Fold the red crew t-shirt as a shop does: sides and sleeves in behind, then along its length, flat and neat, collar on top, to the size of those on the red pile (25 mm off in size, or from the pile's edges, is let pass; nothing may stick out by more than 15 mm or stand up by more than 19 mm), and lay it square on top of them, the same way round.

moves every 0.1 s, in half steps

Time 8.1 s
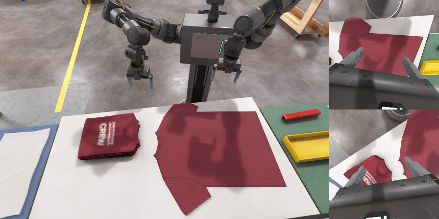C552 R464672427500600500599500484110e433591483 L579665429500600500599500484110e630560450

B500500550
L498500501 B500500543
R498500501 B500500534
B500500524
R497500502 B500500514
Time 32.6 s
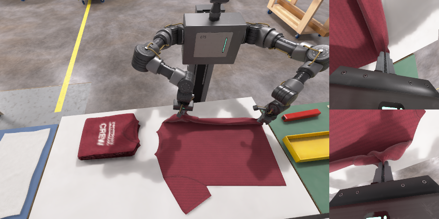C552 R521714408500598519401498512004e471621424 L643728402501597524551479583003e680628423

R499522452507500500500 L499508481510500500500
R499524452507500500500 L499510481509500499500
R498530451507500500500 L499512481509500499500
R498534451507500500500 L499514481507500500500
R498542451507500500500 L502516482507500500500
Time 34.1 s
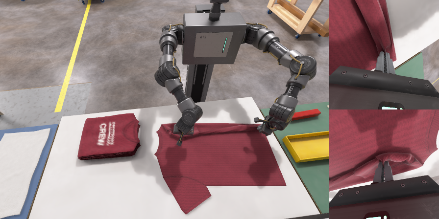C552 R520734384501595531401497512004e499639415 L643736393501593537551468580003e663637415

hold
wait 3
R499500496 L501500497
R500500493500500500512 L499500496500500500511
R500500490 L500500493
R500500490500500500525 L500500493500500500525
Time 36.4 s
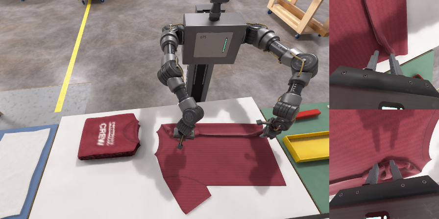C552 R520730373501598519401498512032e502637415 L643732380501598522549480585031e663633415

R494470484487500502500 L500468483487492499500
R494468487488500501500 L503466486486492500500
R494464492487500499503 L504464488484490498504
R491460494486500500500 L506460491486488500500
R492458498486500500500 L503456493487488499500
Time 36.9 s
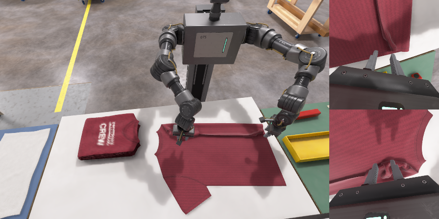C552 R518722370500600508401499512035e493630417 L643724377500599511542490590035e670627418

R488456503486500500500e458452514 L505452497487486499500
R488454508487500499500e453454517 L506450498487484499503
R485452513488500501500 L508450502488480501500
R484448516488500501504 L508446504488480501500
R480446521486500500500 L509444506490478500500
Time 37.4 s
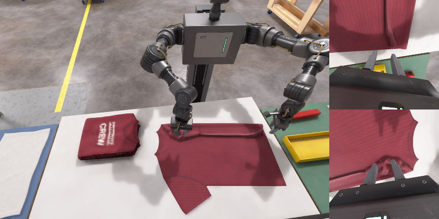C552 R515710372500600497401500512039e482619421 L645712377500600500528500596038e678620423

R479446526486500500503 L509440510490476500504
R477446530487500499500 L509440513491474501500
R478448532488500501500 L510442518491474501500
R481454530491500501500 L511452517494478502500
R484464526493500500500 L509460513496482501500e516472520
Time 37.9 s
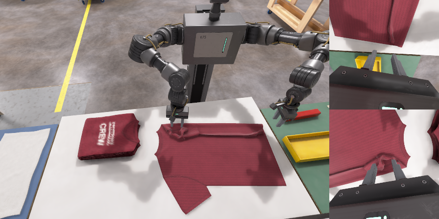C552 R510698378500599486401501512042e468610428 L647698380500600492509507599042e685613430

R488474518496500501500 L507472510498486501500
R491484511497500499503 L502482506498492501500
L499492503500496500500
hold
hold
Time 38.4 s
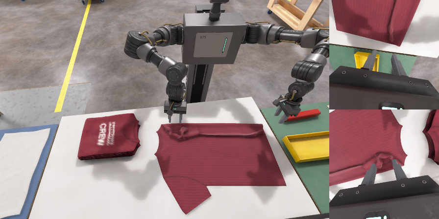C552 R508694381500599483401502512045e464608431 L648694381501600491502509600042e686610432

R500500500 L500500500
hold
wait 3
R501500502500502500500 L500502500
R501502504497504499497
R502502506497508499500 L499506503
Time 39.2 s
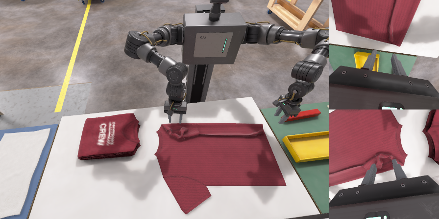C552 R508694381500599483401502513043e464608431 L648694381501600492502508600042e686610432

R501504509496514498500 L498508504
R502506511495520496500 L496514505503500501500
R503510515494524494500 L496516505
R505514518493528493500 L496520508503500501500
R506516520490532492497 L494522509503500501500
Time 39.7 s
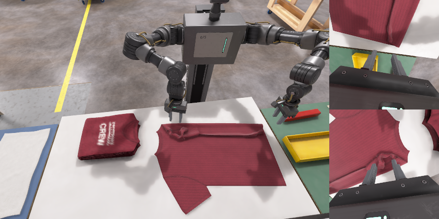C552 R509696384500598479404506529042e462610432 L647697382500600493502507600042e686612431

R508516523490536492500 L494526509504500499500
R508518523489538491496e489510502 L494526509504500499500
R510520525488538489500e491512501 L496528508
R510522525488536489500e494512499 L496528508503500501500
R512524525488536489500 L496526508503500501500
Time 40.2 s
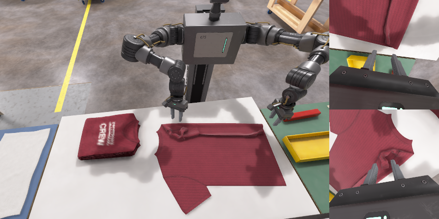C552 R511701389500595469418518555038e459613432 L646704384500600496502504600042e685615429

R511524524487534487500 L496526508503500501500
R510524522487532487500 L497526509
R510524522487532487497 L496526508502500499500
R512526521487532487500 L496524508502500499500
R512526521487530487500 L496526508503500501500
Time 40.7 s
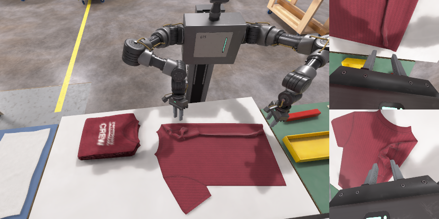C552 R514707395500591459439532572035e460618430 L645710386501600498502502600042e685619427

R512526518487528487500 L497526507
R512526518487526487500 L498524504
R512528518485526486500 L499524506502500499500
R511528517485526486497 L497524507
R510528515487524487500e534520479 L496524505
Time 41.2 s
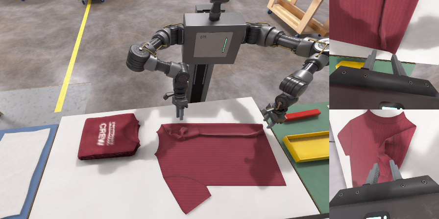C552 R516713399500586449461547579032e465623426 L644716387501600499501501600042e684623426

R512528514487522487500e539514479 L498524504
R512528511487520487500e548510478 L499524506
R512526511487518487500e556506476 L498522504
R508526509489518488500e553512479 L498522504
R507528507489516488500e551518480 L499522503501500502500
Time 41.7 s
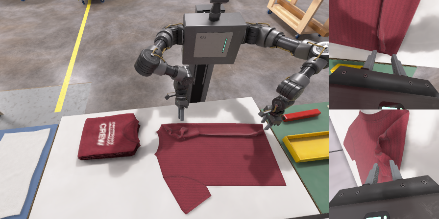C552 R519720402499580440480559578032e476626421 L644722388501600499501501600042e684626425

R508528504491516490500e554524480 L499522503
R507528503489514491500e558520482 L498522501
R507526500489512491500e558518485 L499522503
R506526498490510492500e557514488 L499520503
R505524497493508493500e545516489 L499520503
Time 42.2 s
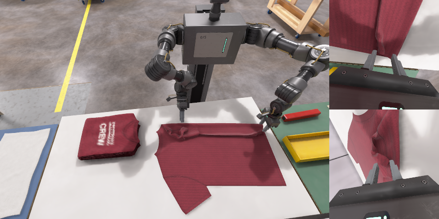C552 R521726402499575434494566575032e489631417 L643727389500600500501500600042e684630425

R504520495493508493500e530524492 L498518501
R503518493494506494500e517524496 L498516501
R501516494495504496500 L498512501
R501512494 L500510500
R499510496497502499500 L500508500
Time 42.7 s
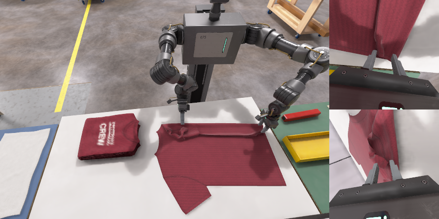C552 R522731401499572430500570572032e494636416 L643731389500600500501500600042e683632424

R499506496 L500506500
R499504498
L500502500
R500500500
hold
hold
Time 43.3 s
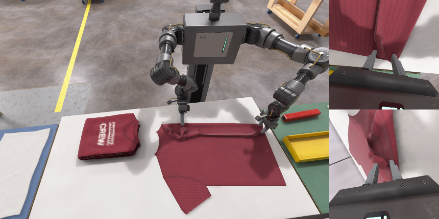C552 R522732400499571430501570571032e494637416 L643732389500600500501500600042e683633424

R502504496
R504508495
R504512492
R506514491
R506514491
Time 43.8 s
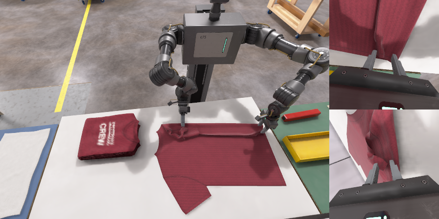C552 R522733399499571430501570571032e492639416 L643732389500600500502500600042e683633424

R504512492
R503506493
R500504493e473514506
R500502490e464518507
R499502488e462518509
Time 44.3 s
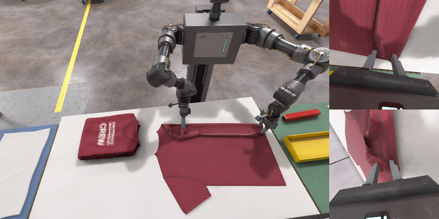C552 R523735397499571430501570571031e487642417 L643732389500600500501500600042e683633424

R500500486e467512508
R500500486499500498497e466512506
R500500486e467514508
R498500487e470512508
R499500488500500500509e480508506
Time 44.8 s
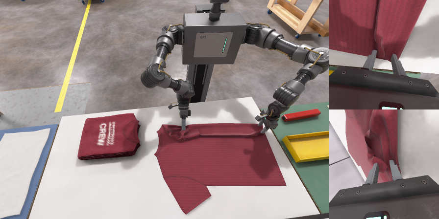C552 R523735394499571430501570571032e480645419 L643732389500600500501500600042e683633424

R499500491500500500490
hold
R500500500
R501500502500500500490
R499500503500500500490
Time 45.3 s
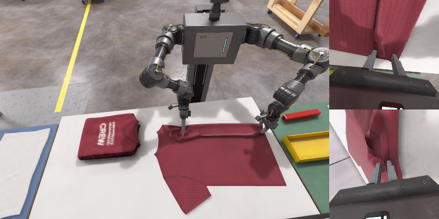C552 R523736393499571430501570571017e478645419 L643732389500600500501500600042e683633424

R499500503
R499502503500500500496
R499502503
R499502503500500500495
R501500504
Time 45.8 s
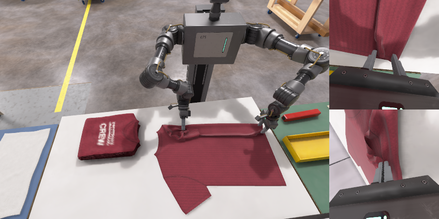C552 R523736393499571430501570571003e479646419 L643732389500600500501500600042e683633424

hold
R501500502
hold
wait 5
R500498500502500499500
R500494500504500499500
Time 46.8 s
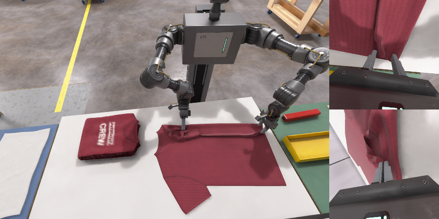C552 R523736394499571430501570571003e479646419 L643732389500600500501500600042e683633424

R499490498507500500500
R499486496510500500500
R499484496512500499500
R499484496513500498500
R500484493514500500500
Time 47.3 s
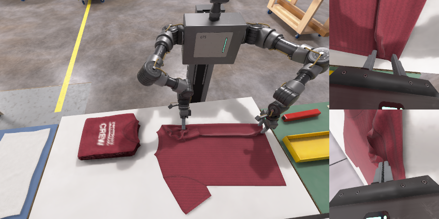C552 R523733393499577436501564577003e476641420 L643732389500600500501500600042e683633424

R499486491514500500500
R500484490514500500500
R500486490516500499500
R500488493513500498500
R500492493509500499500
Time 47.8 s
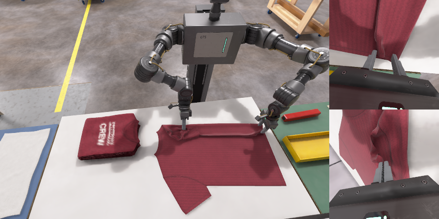C552 R523730390499584446501554584003e472636421 L643732389500600500501500600042e683633424

R501494497
R500498500
hold
hold
hold
R499498498503500501500
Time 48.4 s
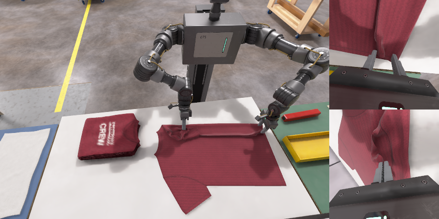C552 R523729390499585447502553585003e472635422 L643732389500600500501500600042e683633424

R499494496507500500500
R499488488513500501500
R500484486519500499500e499472503
R501480480522500500500
R500480478523500499500
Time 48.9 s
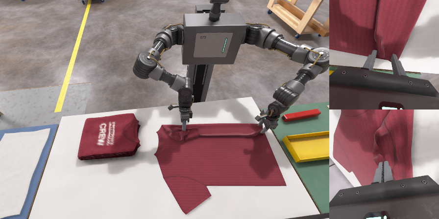C552 R523726387499591459501541591003e472630422 L643732389500600500501500600042e683633424

R500478476524500500500
R498482475526500499500
R499482474526500499500
R500484471526500499500
R499486469526500499500
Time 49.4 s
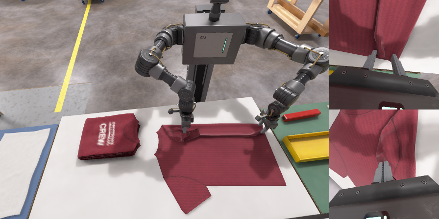C552 R523722380499598479501521598003e475627421 L643732389500600500501500600042e683633424

R499488469526500499500
R499490469526500499500
R500490471526500499500
R499494477519500499500
R499496484513500501500
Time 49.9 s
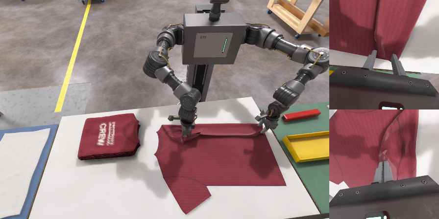C552 R523719374500600499501501600003e485627419 L643732389500600500501500600042e683633424

R500498493506500501500
hold
hold
hold
hold
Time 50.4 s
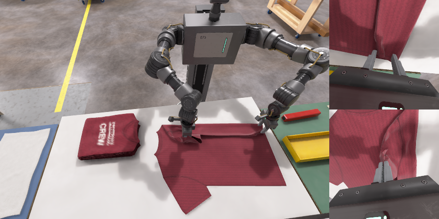C552 R523719373500600500501500600003e488627418 L643732389500600500501500600042e683633424

hold
R499500503 L499500503 B501500500
R500500507 L500500507 B502500501
R500500510 L500500510 B504500501
R500500510 L501500512 B506500500
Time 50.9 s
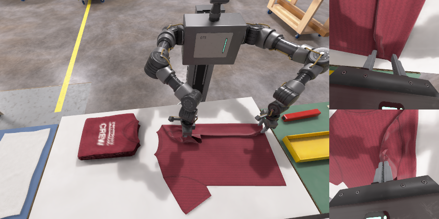C552 R523719373500600500501500600003e487627417 L643732389500600500501500600042e684633424

R499500513502500499500 L501498512 B507500500
R500500517 L500500514 B508500500
R500500522 L499500520 B509500501
R500498524 L500500524 B511500501
R501500526 L501500526 B512500501
